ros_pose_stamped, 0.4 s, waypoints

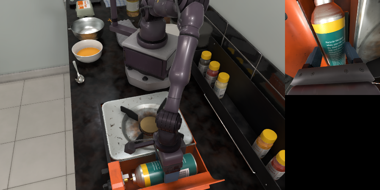R 426 285 990, 10 11 -99, -70 -70 -15, 67. Camera 730 381 1603, -60 -35 -71, -51 86 0
pose: {position: {x: 0.4263, y: 0.2851, z: 0.9904}, orientation: {x: -0.921, y: 0.381, z: -0.027, w: 0.068}}
gripper: {position: 0.0674}

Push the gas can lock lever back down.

pose: {position: {x: 0.4370, y: 0.2646, z: 1.0377}, orientation: {x: -0.933, y: 0.341, z: -0.038, w: 0.109}}
gripper: {position: 0.0773}
